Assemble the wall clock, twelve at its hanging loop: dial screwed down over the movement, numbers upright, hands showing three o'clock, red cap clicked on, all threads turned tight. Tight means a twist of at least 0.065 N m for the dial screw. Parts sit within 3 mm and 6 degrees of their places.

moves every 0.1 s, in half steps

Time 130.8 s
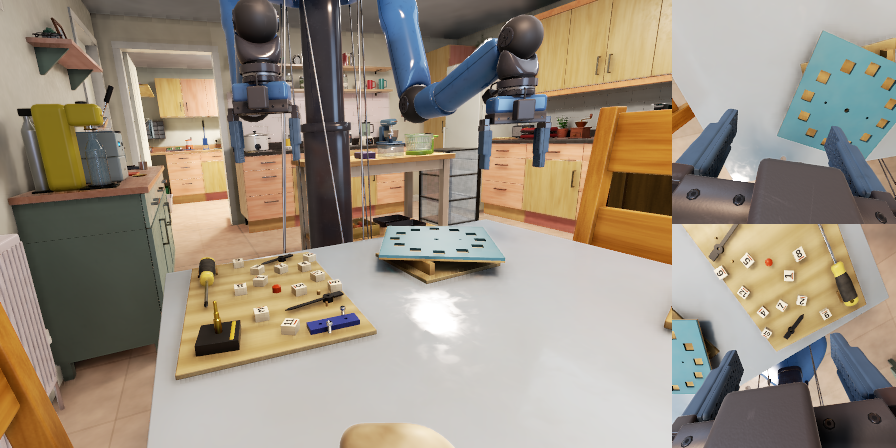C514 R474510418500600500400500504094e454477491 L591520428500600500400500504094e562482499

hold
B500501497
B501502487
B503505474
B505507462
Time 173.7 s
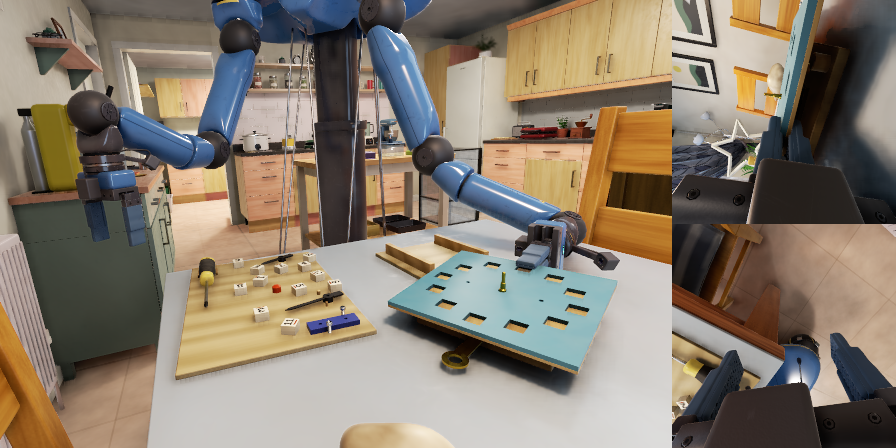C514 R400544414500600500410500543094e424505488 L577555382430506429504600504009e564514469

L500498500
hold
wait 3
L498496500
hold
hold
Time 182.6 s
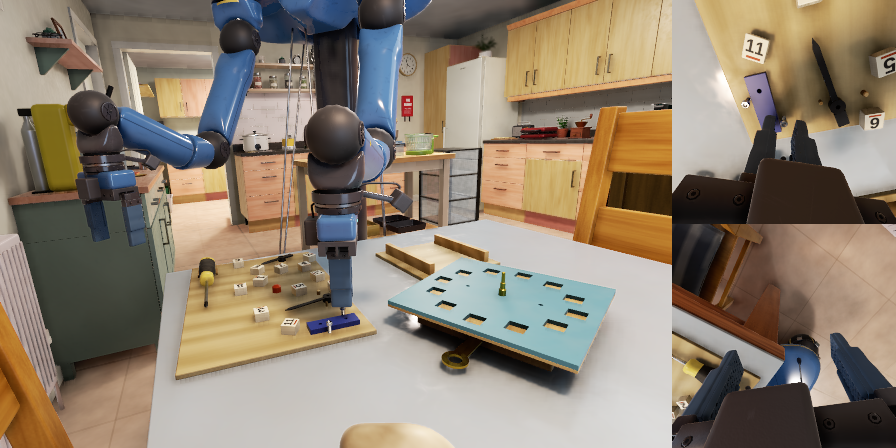C514 R400544414500600500410500543094e424505488 L505559370500600500507500600019e525509447

L500520502498494500500
L500514500
L500504500500500500500
hold
L500498500500500500481
hold
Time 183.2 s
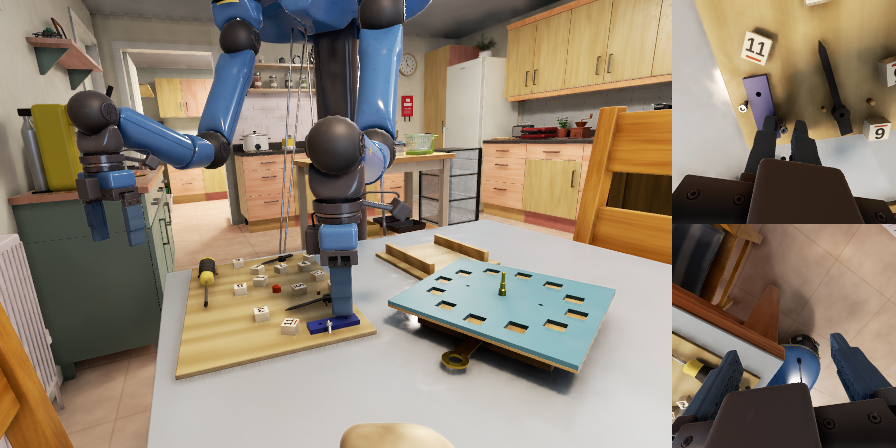C514 R400544414500600500410500543094e424505488 L504562370500600500505500600019e525509447

hold
hold
hold
hold
L500496500
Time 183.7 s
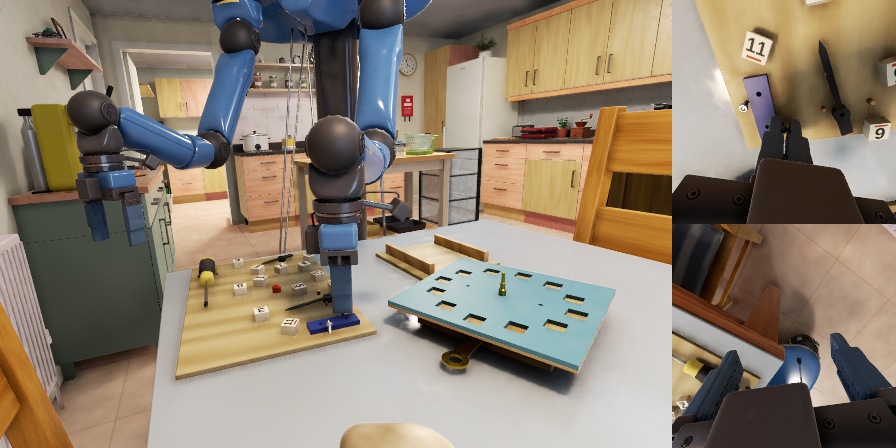C514 R400544414500600500410500543094e424505488 L504562370500600500505500600007e525509447

L500478500500496500500
L502456500498492500500
L512434500498486500500
L526422497498478500500
L549430490498474502500
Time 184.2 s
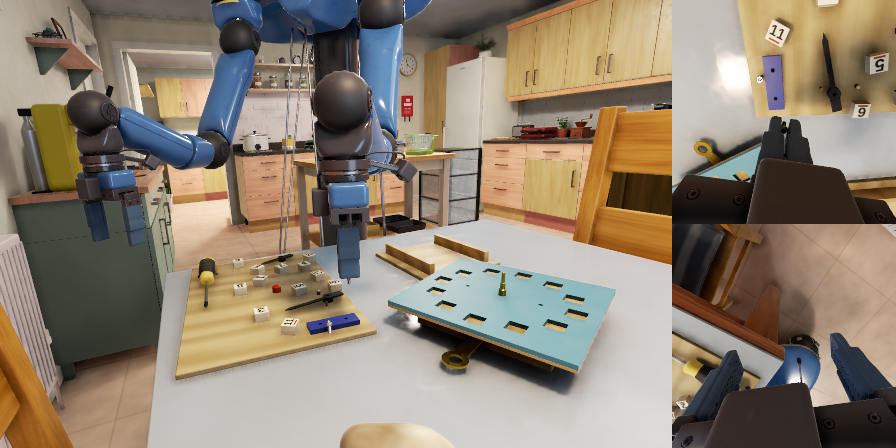C514 R400544414500600500410500543094e424505488 L508547370500600498491502600007e526509446

L572450485500474502500
L588476482502472500500
L596492482502472500500
L598500482502472500500
L598498482502472498500
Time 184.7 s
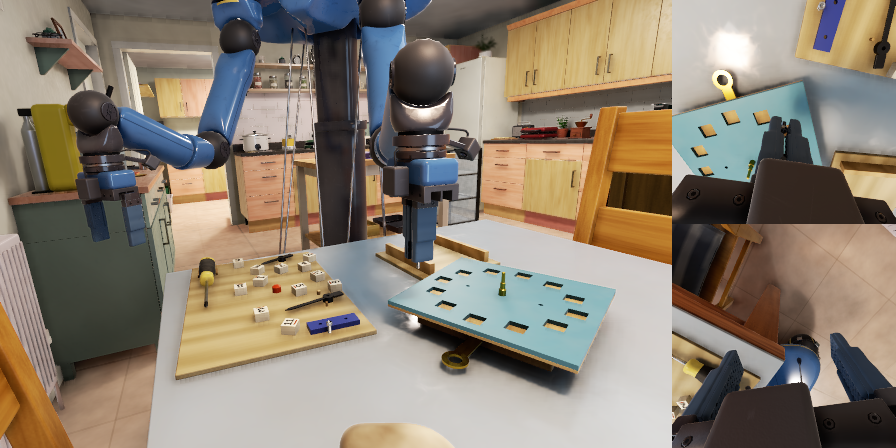C514 R400544414500600500410500543094e424505488 L533542365499600499465501594007e535507442

L596498482502474498500
L596500482500474500500
L598502482500472500500
L596504482500472500500
L590514481500474500500
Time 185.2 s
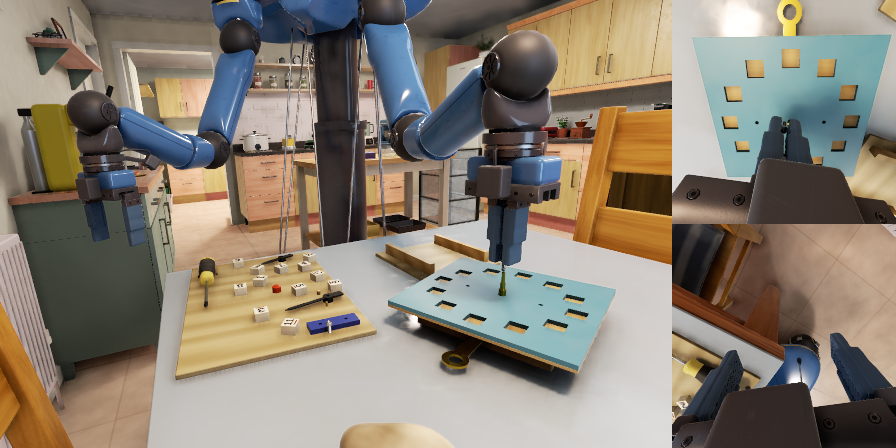C514 R400544414500600500410500543094e424505488 L560543359499600500442500582007e546503437

L576528484500476498500
L549536490500480498500
L522536497500478498500
L506520499500450500500
L502504500500416500500
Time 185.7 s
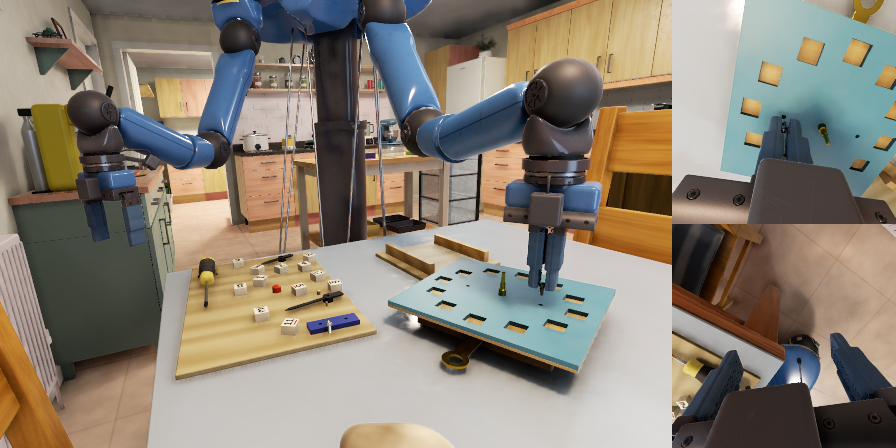C514 R400544414500600500410500543094e424505488 L569550357500600500417500556007e551501435

L500498500500400500500
L500500502500396500500
L500500502500396500500
L500500500500396500500
L498498500500396500500
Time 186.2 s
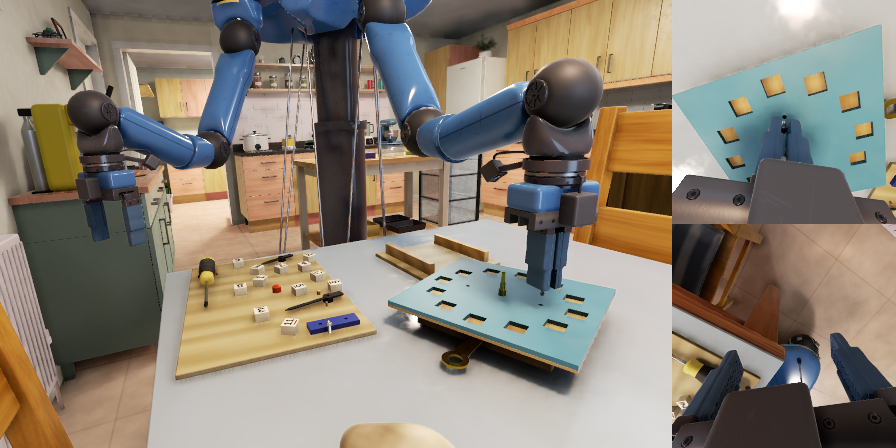C514 R400544414500600500410500543094e424505488 L569550358500600500407500462007e551501435

L498498500500396500500
L500500500500396500500
L500500500500396500500
L500498500500396500500
L500498500500396500500
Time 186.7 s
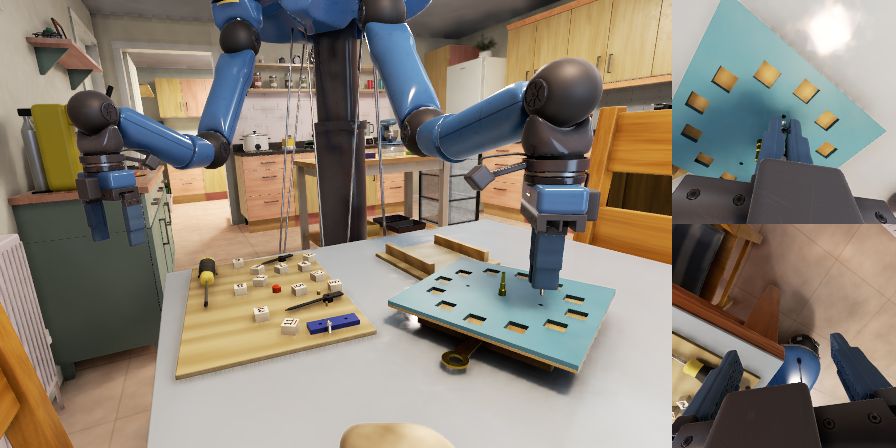C514 R400544414500600500410500543094e424505488 L569550357500600500480500402007e551500435

L500500500500396500500
L500500502500396500500
L500498502498396500500
L500498500500396500500
L500500500500396500500
